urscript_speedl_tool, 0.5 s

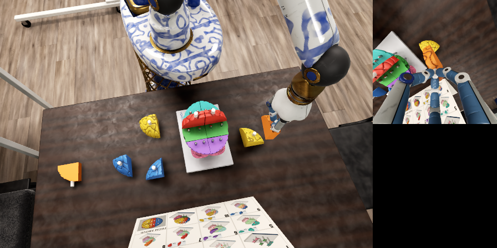R 242 576 245, 1 100 0, 54 -1 -84, 7, tips 0 -10 146, 10 5 146, -11 6 147. Base. Camera 1566, -3 92 38, 100 3 0

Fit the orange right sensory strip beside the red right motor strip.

speedl(in_tool([-0.132, -0.099, -0.122, 0.00, 0.01, 1.38]), a=5)
rq_move(255)
set_thumb([0.000, 0.000, 0.000])
set_index([0.000, 0.000, 0.000])
set_middle([0.000, 0.000, 0.000])
set_base([0.000, 0.000, 0.000])
